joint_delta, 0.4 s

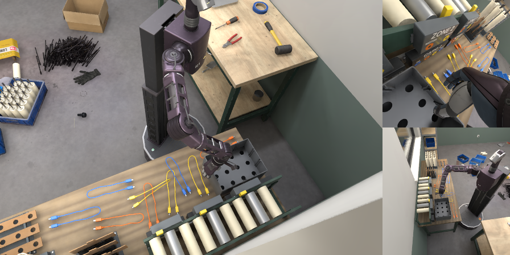R joints 88 54 -129 89 -100 65 -26, 451 -340 923, 14 32 -94, -37 -86 -34, 48, tips 12 9 105, 18 69 106, 3 70 105, -10 70 102, -23 72 91. Torso joints 804. Base. Camera 530 -857 2232, -21 44 -87, 84 54 8

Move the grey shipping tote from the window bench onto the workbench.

R410467538432478463488501t501500500i500500500m500500500r500500500 B500500500
